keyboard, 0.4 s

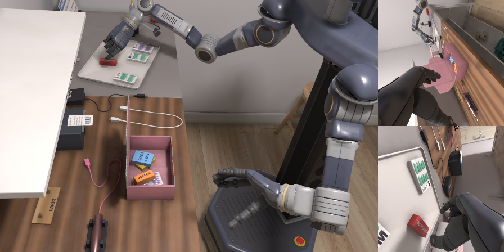R -240 838 1293, -64 76 7, -11 0 -99, 34, tips 15 13 124, 15 80 126, 7 44 74, -10 40 66, -21 39 60. L 159 720 517, -83 53 -15, 17 0 -98, 96, tips 15 12 123, 21 -106 124, 4 -106 125, -13 -107 122, -28 -104 102. Base. Camera 904, 7 68 73, 100 -10 0

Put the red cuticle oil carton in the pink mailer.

R> a5 f1 w12 x1
